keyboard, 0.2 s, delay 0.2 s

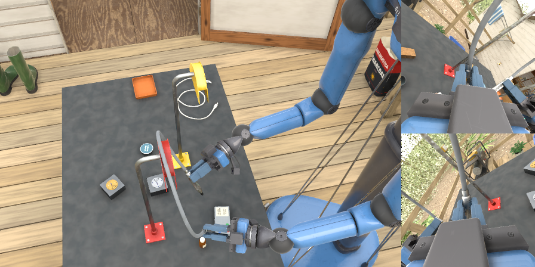R -38 1128 666, -77 19 -61, -44 54 72, 17. L 10 1154 485, -97 14 20, 7 -63 78, 14. Base. Camera 1363, -1 80 60, 100 1 0

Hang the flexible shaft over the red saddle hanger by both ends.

R> a17 f7 w1 i1 q2 j2 x17 L> a26 f10 w4 e1 j3 x14
